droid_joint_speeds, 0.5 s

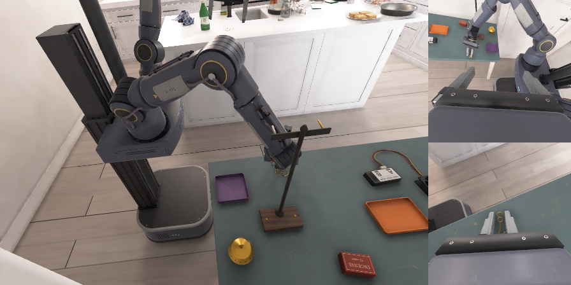R joints 16 57 -17 81 47 49 48, 546 -267 816, 20 58 -79, 95 -33 0, 22. L joints -11 15 -1 85 31 89 96, 403 62 1247, -21 -74 -64, -98 14 16, 110. Torso joints 556. Camera 299 -785 1442, 1 72 -69, 99 -9 -8

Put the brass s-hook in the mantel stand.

[0.00, 0.01, 0.00, -0.01, 0.00, 0.00, 0.00, 0.80, 0.00, 0.00, 0.00, 0.00, 0.00, 0.00, 0.00, 0.00, 0.000]
